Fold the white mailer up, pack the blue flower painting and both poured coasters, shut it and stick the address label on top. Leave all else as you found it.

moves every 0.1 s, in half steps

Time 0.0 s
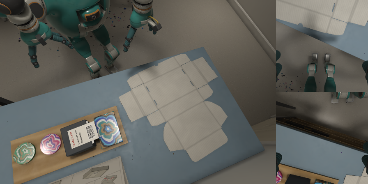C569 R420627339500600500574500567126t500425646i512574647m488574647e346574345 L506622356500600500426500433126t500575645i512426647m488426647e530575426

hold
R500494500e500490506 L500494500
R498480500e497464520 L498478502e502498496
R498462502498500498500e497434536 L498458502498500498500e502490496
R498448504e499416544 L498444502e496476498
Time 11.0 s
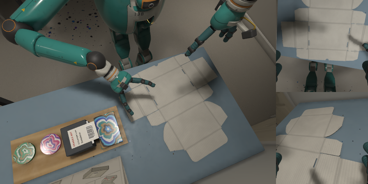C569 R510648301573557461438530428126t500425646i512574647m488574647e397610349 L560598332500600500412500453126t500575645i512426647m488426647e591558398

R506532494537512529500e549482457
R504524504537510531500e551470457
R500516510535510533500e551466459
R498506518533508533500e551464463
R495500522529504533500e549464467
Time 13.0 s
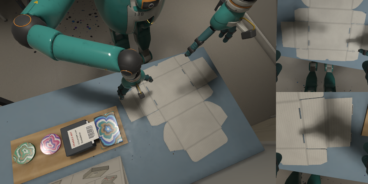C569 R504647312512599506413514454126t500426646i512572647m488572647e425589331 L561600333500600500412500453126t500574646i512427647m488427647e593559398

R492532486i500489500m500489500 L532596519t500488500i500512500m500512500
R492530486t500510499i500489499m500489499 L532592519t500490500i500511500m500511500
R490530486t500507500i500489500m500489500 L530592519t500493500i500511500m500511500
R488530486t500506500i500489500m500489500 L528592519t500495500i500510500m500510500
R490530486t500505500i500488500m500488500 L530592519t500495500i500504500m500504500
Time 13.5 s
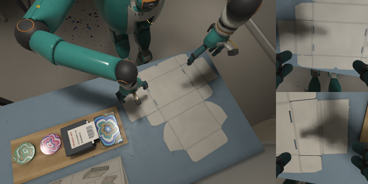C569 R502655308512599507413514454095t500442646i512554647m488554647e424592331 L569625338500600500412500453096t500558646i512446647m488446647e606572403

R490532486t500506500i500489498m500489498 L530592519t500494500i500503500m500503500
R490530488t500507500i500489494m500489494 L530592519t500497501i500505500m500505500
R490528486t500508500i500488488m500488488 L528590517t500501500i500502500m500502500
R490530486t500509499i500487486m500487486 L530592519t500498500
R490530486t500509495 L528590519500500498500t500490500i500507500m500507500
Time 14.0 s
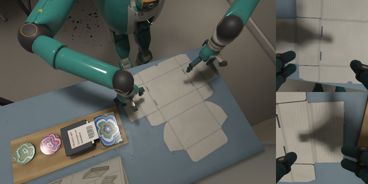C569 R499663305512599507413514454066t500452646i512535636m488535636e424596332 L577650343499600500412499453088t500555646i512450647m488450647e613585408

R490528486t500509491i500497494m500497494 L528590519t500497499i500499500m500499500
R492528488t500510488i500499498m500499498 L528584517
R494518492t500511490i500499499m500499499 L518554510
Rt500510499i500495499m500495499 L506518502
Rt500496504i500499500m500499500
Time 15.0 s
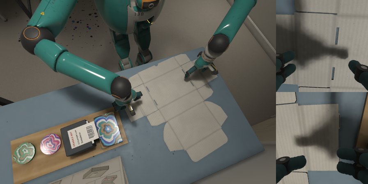C569 R497669302512599506412514454043t500468632i512529630m488529630e424599332 L582673346500600500412500453086t500552645i512449647m488449647e615596410

Rt500506496i500497499m500497499 L500532500
Rt500497499i500504501m500504501 L500518500
L500518500
hold
hold
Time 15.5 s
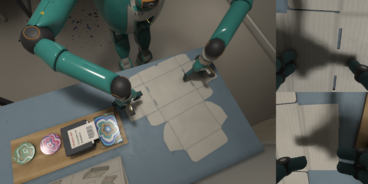C569 R497669302512599506412514454042t500469629i512529630m488529630e424599332 L582680346500600500412500453086t500552645i512449647m488449647e615599409

hold
R502500498 L502512502
L504512502t500501501i500501500
L514510508
L524510513t500501501
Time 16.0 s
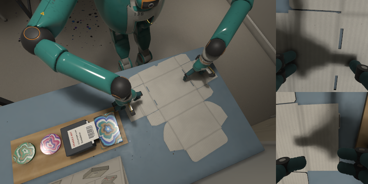C569 R497669302512599506412514454043t500469630i512529630m488529630e424599332 L583680347500600500412500453086t500554646i512451647m488451647e615599410

L532510517
L532510519i500497500m500497500
L518510510m500496500
L500510502t500497500i500496500m500495500
L496510500t500497500i500495500
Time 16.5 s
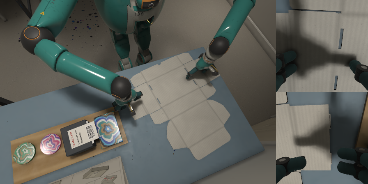C569 R498669302512599506412514454043t500469630i512529630m488529630e424599332 L586680348500600499412500453086t500553646i512450647m488450647e618599413

Lt500497500m500495500
hold
Lt500499500i500497500
R502504500
R504524500
R506546502
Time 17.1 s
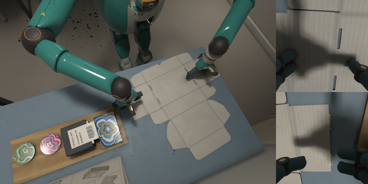C569 R498671302512599506412514454043t500469630i512529630m488529630e425600332 L586680348500600499412500453086t500551645i512449647m488449647e617599412

R508556502
R508554502e514522498
R506540500 Li500498499
R504524498 Lt500501500
R500518500
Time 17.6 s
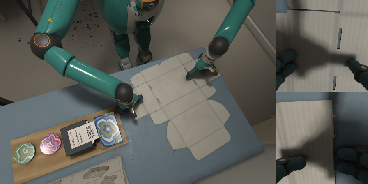C569 R499682303512599506412514454043t500469630i512529630m488529630e427605332 L586680348500600499412500453086t500551645i512448646m488449647e617599412

R500522500 Li500498500
Ri500502502 Lm500497500
R502520502i500503503m500502503
R502518502504498498500i500503504m500503504 Li500499501
Ri500504505 Lt500501501i500500501
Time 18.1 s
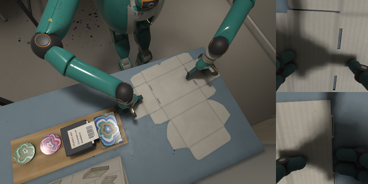C569 R499683302511599505412512454042t500469629i512528628m488528628e428605332 L586680348500600499412500453086t500552645i512448646m488449647e617599412

Rm500504505
R504518502i500505506
R512512506i500505506m500505505 L502516502
R518506510i500505506m500505505 L500520500
R520506511i500504505 L496520498
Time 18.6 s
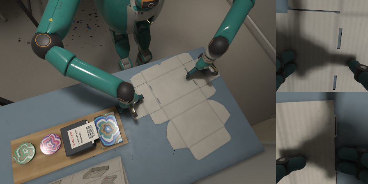C569 R500682303511599505412512454046t500469630i512532631m488532631e429605331 L586679348500600499412500453086t500551646i512448646m488449647e617599412

R516508508 L492520496i500501501
R510508506m500500502 L492520496
R508506504i500499502 Lt500503500i500501500
R506500502m500498501 Lt500499500i500505500m500505500
R506492504i500497501m500497500 Lt500494500i500509501m500509501
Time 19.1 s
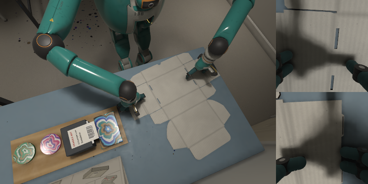C569 R502681304511599506412513453048t500469630i512534633m488534633e429605331 L585680348499600499412499453086t500548645i512445646m488445646e617599412

R508482504i500497500m500496499 L498520500t500490500i500514501m500514501
R512470504i500496498m500496498
R520462507502500496500i500495497m500494497 Li500514501m500514501
R528458511502500494500i500494497 Lt500491500
R536460517502500494500i500492497m500491497
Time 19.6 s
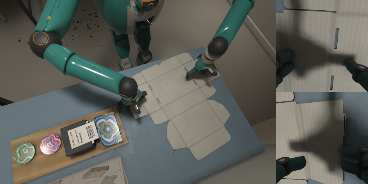C569 R504673305513599507413515454050t500469630i512535633m488535633e429602331 L585680348499600499412499453086t500547645i512444646m488444646e617599412

R545462521504500494500i500491496m500490496
R553472525506498492500i500489496m500489496 Li500513501m500513501
R557482527506498490500i500489497m500488497e522496495
R542496519i500491499
R514508504 L500518500
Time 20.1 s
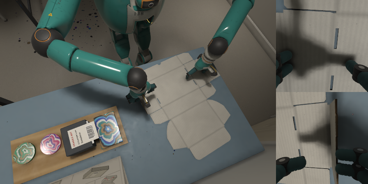C569 R514664311518598509413520454039t500469630i512525627m488525627e433599329 L585680348499600499412499453086t500547645i512444646m488444646e617599412

R474512483i500499502 L504512504
R443512469i500502503m500501502 L510498506
R433510464498500504500i500504504m500503503 L506462506t500493500i500510500
R439504466494500510500i500505502m500505502 L500426502t500498500m500506500
R460500481496500510500m500505502 L500440500t500512500i500494499m500494499
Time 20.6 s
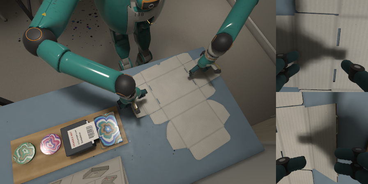C569 R501666303515599507413516454040t500469630i512526631m488525630e425598331 L586671348500600499412500453067t500540645i512456647m488456647e619594413

R484504496i500503500m500504501 L500484502
Ri500502500 Lt500510500i500494500m500494500
hold
Rm500501500
hold
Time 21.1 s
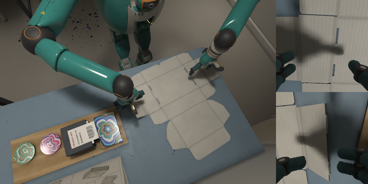C569 R499666303512599507413514454044t500469630i512529631m488529631e425598331 L586669348500600500412500453086t500552645i512449647m488449647e619593414

R500506500 L498504502
R500508500 L498506502
hold
hold
L500504500
hold
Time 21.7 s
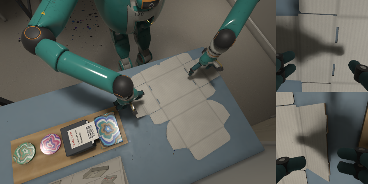C569 R499667303512599507413514454044t500469630i512530631m488530631e425598331 L586669349500600500412500453086t500552645i512449647m488449647e619593414

R502500516 L498500512500500502500t500490496i500508498m500508498
R505494540 L493492534498500504500t500486490i500512493m500511493
R509488556 L491488550498500506500i500512491m500512491
R510488564 L491486556498502508500t500492491i500514486m500514486
R508488564 L491488556498500508500t500491494i500505497m500505497
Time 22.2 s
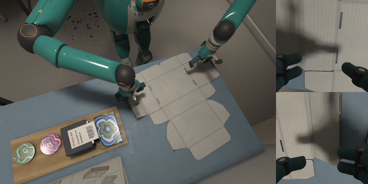C569 R501665312512599507413514454044t500469630i512530631m488530631e423597332 L584667356497600498412497453060t500538637i512462639m488462640e624591421

R508488560e492486502 L489486554496500508500t500491499i500505501m500505501
R508488562500500500500 L489486554498500508500t500501501i500503496m500503496
R508488562 L491486554498500506500t500503500i500502494m500502494
R508488562 L489486554498500506500t500503497
R510488560 L489486554498500508500t500499496i500500498m500500498e517482546
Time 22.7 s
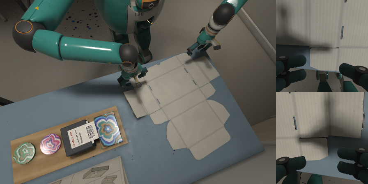C569 R503661330513599506412514454044t500469630i512530631m488530631e421594333 L581662372491599494412489453048t500534633i512469631m488469631e630588434

R509492548 L493490542498500506500t500497496
R503496522 L497496520t500498501i500503499m500503499
R500500504 Lt500492499i500508497m500509497
Lt500500501i500502499m500502499
Lt500493497i500504499m500504499
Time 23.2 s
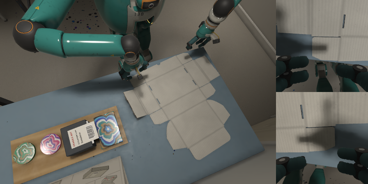C569 R504660337512599507412514454044t500469630i512530631m488530631e422594332 L580661378488599493413486453038t500529630i512474629m488474629e632586439

Lt500503500i500496502m500496502
L500500500m500496501
R500500500 L500498498t500504500
hold
R502498500 Li500499500
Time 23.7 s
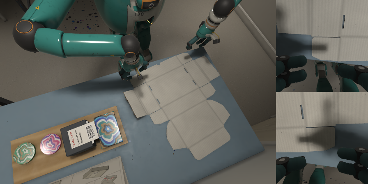C569 R504660337512599507412514454044t500469630i512530631m488530631e422594332 L580660377488599493413486453043t500531629i512471631m488470630e632586439

hold
hold
R498542498 L498540502
R496582496 L494582502
R496600496 L494602504
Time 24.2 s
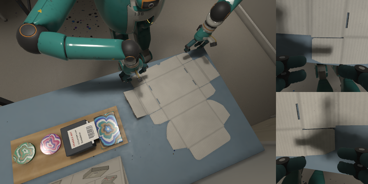C569 R504668336512599507412514454044t500469630i512530631m488530631e422599332 L580669378488599494413486453044t500531629i512470631m488470630e632591438

R498590496 L496592502
R498564500 L496564502
R498532500 L498534502
R498518500e502502500 L500520502
R498518502 L500518500
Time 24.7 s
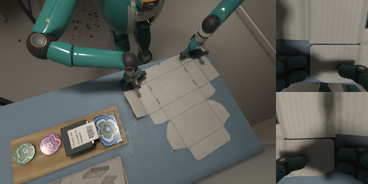C569 R504682335513599507413514454044t500469630i512529630m488529630e423606333 L579683378488599493413486453044t500531629i512471630m488471630e631599436

R500516502 L500516500
Lm500499502
Ri500502502 Lm500499503
Ri500502503m500502503 Li500498503m500498504
R502512502i500503504 L498512498500502504500i500497504
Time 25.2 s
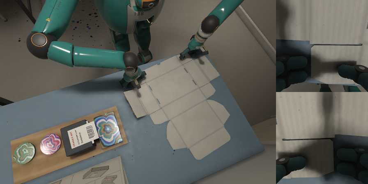C569 R503683335512599506412513454043t500469630i512528628m488528629e424606333 L579684378489599494412488453043t500531629i512472628m488472628e630600435

R508510506m500503504 L492510496m500497505
R514506508 L486506492i500497504
R516506510i500502504 L484506492i500497504
R516504508m500501503 L484504492m500499504
R512496506 L488496494i500499503
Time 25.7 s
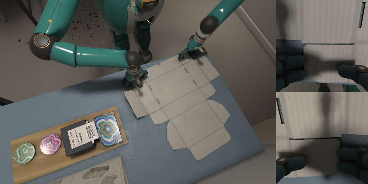C569 R505682337511599506412513454046t500469630i512531631m488532631e426606332 L577683377489599494412488454046t500531629i512468631m488468631e630600433

R510484506 L490486496
R510472506m500498501 L490472496i500502501m500502501e500480498
R512460506i500497500m500496500 L488460494i500504500m500504500e500472496
R522450513502498494500i500495499m500495499 L476450489498500506500i500506498m500505498
R536444519504498492500i500494498m500493498 L464446483496500510500m500507497
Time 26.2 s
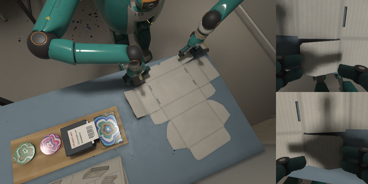C569 R508672338513599507413515453050t500469630i512536634m488536634e426603331 L574673375487599493413485453051t500531629i512463634m488463634e630595432

R551448527506500488500i500492497m500491497 L449448473494500512500i500509497m500509497
R565462534508500484500i500490497m500489496 L435460466492502516500i500511496m500511496
R575484538511498480500i500489497m500488497 L423482460489502520500i500512497m500512497
R577510538513500478500i500491499m500490499e536528495 L425510460491500524500i500510498m500510499
R561538530515500478500 L441538470491500524500i500503501m500503502
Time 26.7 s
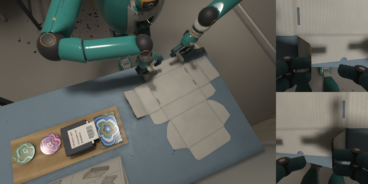C569 R525665347527595514416530455037t500469629i512523628m488523628e434603330 L557666367473595486416470455037t500531629i512477627m488477628e626595426

R542556519513500478500i500503504m500502503 L460556481487500524500i500498503m500497503
R526550517511500478500i500505502m500503502 L472550487485500522500i500497502m500495502
R516540510509500480500m500504502 L484540492490500518500i500495502m500494502
R508532506508500482500i500506501m500505501 L492532496492500516500i500494502m500494502
R502526502508500486500 L496524498494500514500i500496501
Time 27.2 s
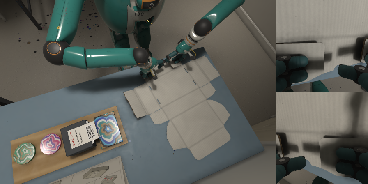C569 R531676350543588523423548459042t500469630i512528630m488527630e432614332 L552677364458588478423452459042t500531629i512472631m488472631e626607429

R498514500i500504501m500503500 L500514500m500496501
Li500499500
R500506500i500503501
Lm500496501
Ri500504501m500502500 Li500498500
Rm500502501
Ri500504502
R498502500500500502500m500502501 L502500502500500498500
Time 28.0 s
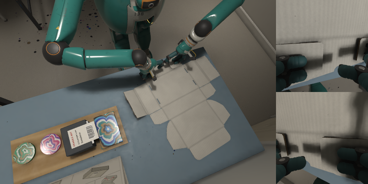C569 R531677350544587523423550459044t500469630i512529630m488529630e431615333 L551678364456587477423451459043t500531629i512471630m488471630e627609430

R494480496494500512500 L506480504506500488500
R488456494487500524500m500502501 L512456504513500476500e491446464
R484442488483500530500m500501500 L518442506517500468500
R478444483483500532500i500499500m500499500 L526444511519500468500i500501500m500501500
R469444467485500530500i500498499 L544444509517500472500m500502499
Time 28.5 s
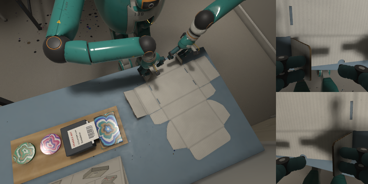C569 R526665347523597511415525454046t500469630i512532632m488531631e438605329 L557666366478597489414475455045t500531629i512470630m488468631e625596422

R465446449487500526500i500497499 L562446500513500476500
R480464427492500516500 L573464476506500484500m500502499
R496482408e506476498 L577484452502500492500
R509498398498500502500 L580496436500500496500m500501500
R515502396496500500500 L576500428498500498500
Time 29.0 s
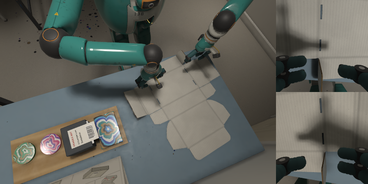C569 R523658326513599506413514453044t500469630i512530631m488530631e440596328 L576659357488599492412486454044t500531629i512470630m488470630e624589422

R517506400496500498500 L574504430496500498500
R517504400496500498500 L574504430
R517504398496500498500 L576502428496500496500
R517504400496500498500 L574504430494500496500
R517504398494500498500 L576502428
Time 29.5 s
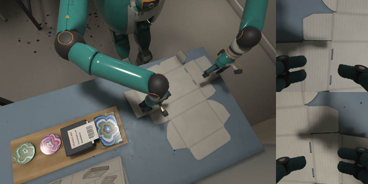C569 R527659299515599503413514453044t500469630i512530631m488530631e450598328 L596660338490599489412486454044t500531629i512470630m488470630e620592416

R516504406 L572504434496500498500
R510504440496500498500 L545502459
L514502486
hold
hold
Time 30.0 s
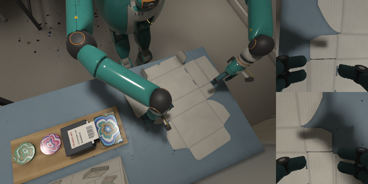C569 R529659286516599500413514452044t500469630i512530631m488530631e459599328 L605660329491599488412486455044t500531629i512470630m488470630e615594410

R502542500e506514502 L498542496
R504582498e514534504 L496582490
R506602500 L494602490500500500500
R504588500 L496588490
R502566502 L496566496
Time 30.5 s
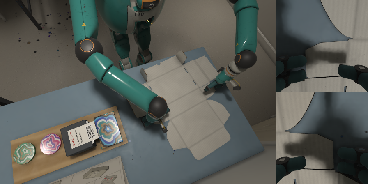C569 R531680286516599501413514453044t500469630i512530631m488530631e462608330 L604681327491599488412486455044t500531629i512470630m488470630e611604407

R500544502 L498544500
R500520500 L500520500
hold
Rm500502502 L498514498500500500500i500499501m500498503
R502514502502500500500i500501501
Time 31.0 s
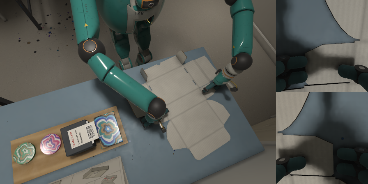C569 R530682286515599500413513453043t500469630i512529630m488528628e464610331 L605684327492599487412487454042t500531629i512472629m488472628e609606406

Ri500502501m500503503 Li500498502m500497504
Lm500496505
R504512502i500502502m500504504 L496510498i500497502
R508510506 L490508496i500497503m500495506
R514506508m500504505 L486506494i500497503m500495506
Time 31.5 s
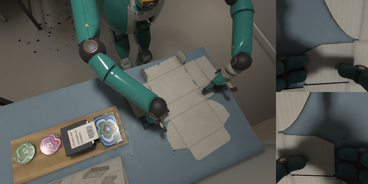C569 R531682286514599500413513453045t500469630i512530630m488530629e464610331 L604683326492599488412487454044t500531629i512470630m488470629e609606405

R518504510 L482506492i500497502
R518504510i500501502m500502505 L482506492
R514496506 L486498494m500498505
R512484506m500499504 L490486496i500501499
R512472506i500497499m500497502 L490474496i500502499m500501503
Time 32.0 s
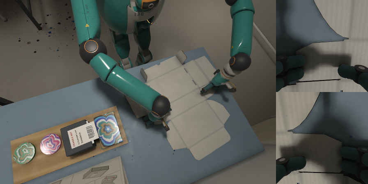C569 R533680287515599501413513453048t500469630i512533633m488534634e465609331 L601681325492599488412487454047t500531629i512468631m488466634e609605404

R514458506i500496499m500496500 L490460494m500503501
R520448511502500494500i500498499m500496498 L480448489496500504500m500504497
R530448517504500492500i500499499m500498497 L468448487496500508500m500503496
R541454523506500490500e512476498 L457452479496500512500
R555464529506500488500 L447462471496502514500
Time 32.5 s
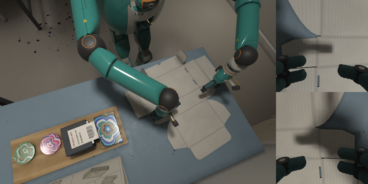C569 R542666292521598503414520453044t500469630i512530631m488530631e465604330 L593667321485598484413480455044t500531629i512470631m488470631e609599404

R563480534508498484500m500500499 L437480466494502516500
R567498536510498482500 L433498466490502518500
R553526527511498480500 L447526473489502520500
R538550519511498480500 L463550479489502522500
R524554513511500480500 L476554485489500520500
